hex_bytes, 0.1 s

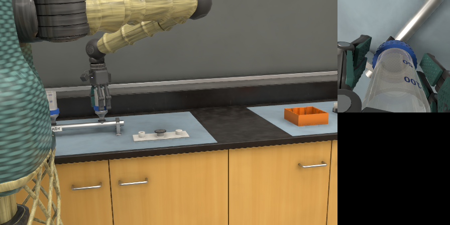R -296 334 1578, 0 100 0, -52 0 85, 72. Base. Camera 1357, -1 23 97, 100 4 0

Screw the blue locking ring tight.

8028057FD8018005765A6800800800
